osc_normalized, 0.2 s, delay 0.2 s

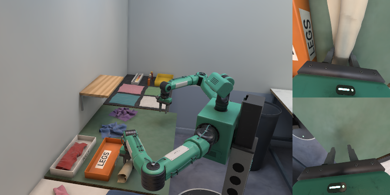R 519 -194 916, 1 1 -100, 100 -1 1, 40. L 447 396 813, 1 0 -100, -96 -28 -1, 44. Base. Camera -178 1357 1754, 44 -80 -39, -86 -50 5

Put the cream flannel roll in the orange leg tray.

[0.000, 0.000, 0.000, 0.000, 0.000, 0.000, 0.27, -0.002, -0.002, 0.000, 0.007, 0.001, 0.000, 0.28, 0.000, 0.000, 0.000]
